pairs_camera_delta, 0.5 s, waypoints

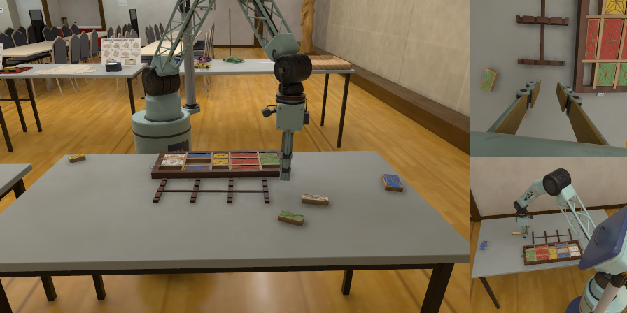R 169 45 1151, -1 91 42, 12 -42 90, 46. Base. Camera 585, 0 -91 -41

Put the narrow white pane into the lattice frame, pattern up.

position x=+89 y=+47 z=-79 rotation rx=-0.9 ry=+2.7 rz=+0.0 | base forward=+0 left=+0 turn_left=+0.0
